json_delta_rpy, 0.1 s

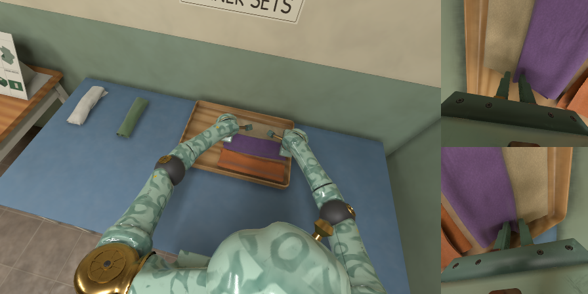R 718 -136 27, 49 0 -87, 87 -1 49, 19. L 727 118 32, 51 -1 -86, -86 -1 -51, 19. Base. Camera 109 67 874, 53 7 -85, 22 -97 5

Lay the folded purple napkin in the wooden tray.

{"right": {"position": {"x": 0.7, "y": -0.6, "z": 0.2}, "rotation": {"roll": 0.4, "pitch": -0.3, "yaw": 0.0}}, "left": {"position": {"x": 1.1, "y": 0.3, "z": 0.3}, "rotation": {"roll": 0.0, "pitch": -0.4, "yaw": 0.0}}}
